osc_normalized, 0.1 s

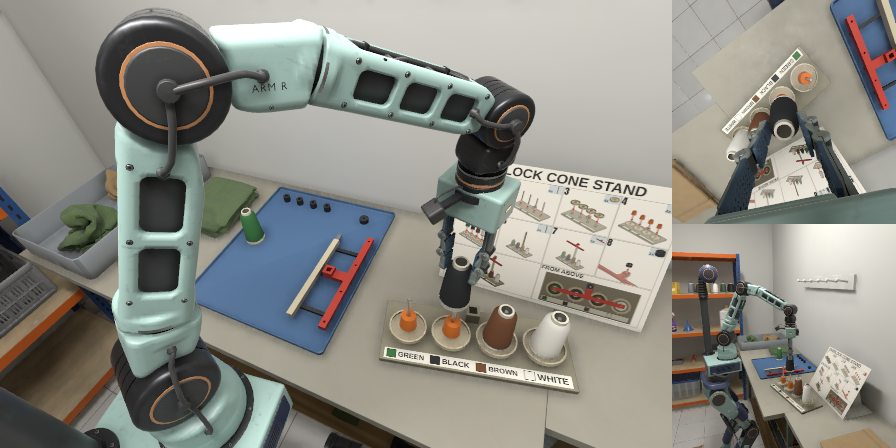R 342 -352 257, 0 1 -100, 44 90 1, 43. Base. Camera -94 -318 757, 67 29 -68, 29 -95 -11

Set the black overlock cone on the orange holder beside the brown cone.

[-0.001, -0.012, -0.021, 0.000, 0.000, 0.000, 0.46, 0.000, 0.000, 0.000]
